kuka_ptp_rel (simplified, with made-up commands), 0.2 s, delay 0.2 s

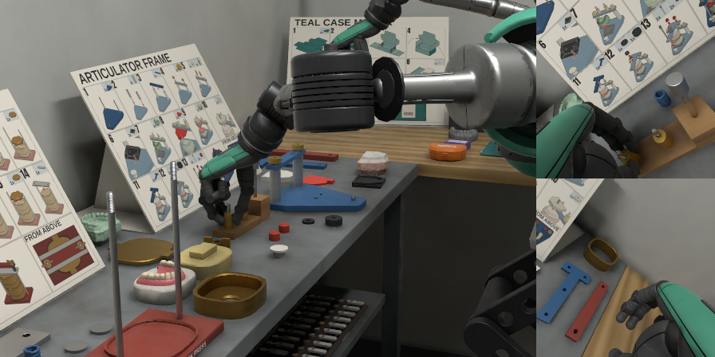R joints 126 88 -104 106 81 -66 20, 521 -428 174, 1 -1 -100, 100 -1 1, 30, tips 15 24 124, 24 69 125, 6 70 125, -10 40 66, -22 39 59. L joints 106 48 -106 112 52 -63 75, 552 129 33, -1 0 -100, -100 1 1, 7, tips 15 -34 124, 23 -57 125, 5 -57 125, -10 -41 58, -21 -40 53. Torso joints 198. Base. Camera -33 1378 479, 37 -89 -27, -93 -38 -1

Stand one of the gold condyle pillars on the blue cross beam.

R: PTP_REL {A1 0.11, A2 0.03, A3 0.12, A4 0.04, A5 0.04, A6 -0.16, A7 -0.01}
R: GRIP(30.9)
L: PTP_REL {A1 2.69, A2 0.19, A3 -0.03, A4 0.58, A5 2.60, A6 -0.88, A7 -0.83}
L: GRIP(0.0)
L: SET_ring({ring_x 0.1, ring_y -0.4, ring_z -0.9})
